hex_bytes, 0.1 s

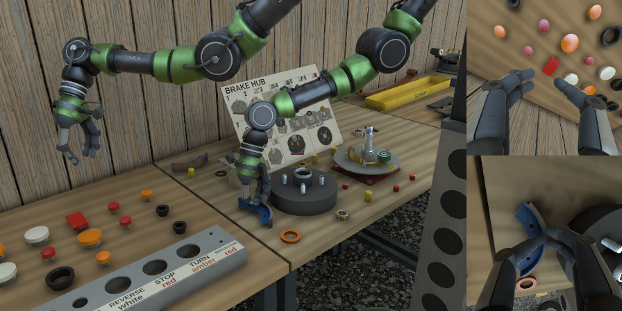R 39 585 957, 14 97 18, 62 -23 75, 0, tips 0 -6 143, 12 10 146, -12 9 146. L -391 416 923, 0 100 0, -41 0 -91, 30, tips 0 24 145, 12 -23 147, -12 -23 147. Base. Camera 618, -2 43 90, 100 5 0

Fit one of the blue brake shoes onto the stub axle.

801816791800800800FFF800800800800800800800800800800800800800800800C20800800800800800800800800800800800800
